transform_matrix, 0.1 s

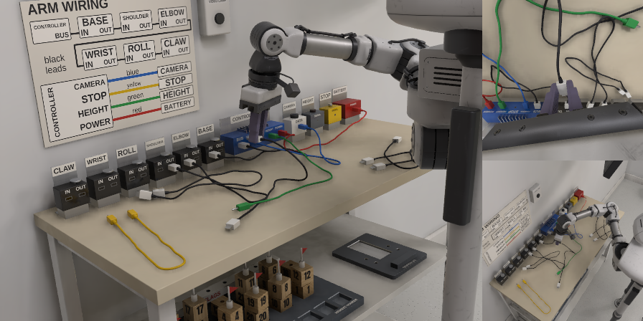R 668 63 107, 18 6 -98, -29 96 0, 17. Base. Camera -255 920 460, 72 -63 -31, -67 -74 -6
matrix: -0.941 -0.290 0.176 0.668 -0.284 0.957 0.057 0.063 -0.185 0.004 -0.983 0.107; gripper: 0.017
base: 0.000 0.000 0.000

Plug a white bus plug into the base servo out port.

matrix: -0.973 -0.120 0.195 0.717 -0.118 0.993 0.022 0.062 -0.196 -0.001 -0.981 0.096; gripper: 0.000
